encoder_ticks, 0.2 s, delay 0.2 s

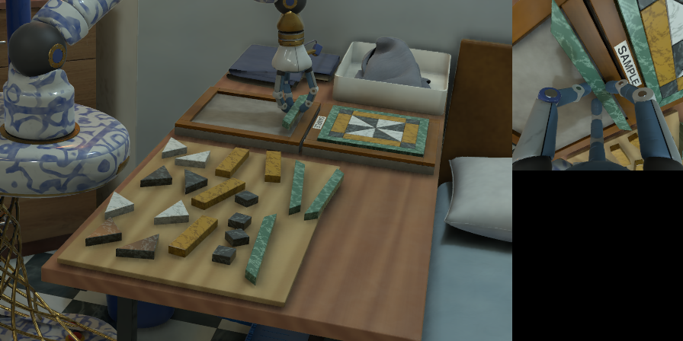R joints -72 60 -61 75 51 67 71, 518 363 61, 11 1 -99, 50 -87 5, 23, tips 0 -20 145, 20 11 147, -16 7 144. Torso joints 466. Base. Camera 831 -1498 723, -19 90 -40, 97 24 7
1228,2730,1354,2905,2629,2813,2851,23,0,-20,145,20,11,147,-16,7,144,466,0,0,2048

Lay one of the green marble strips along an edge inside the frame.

1228,2740,1367,2922,2638,2781,2837,21,0,-20,145,19,10,146,-16,7,144,466,0,0,2048
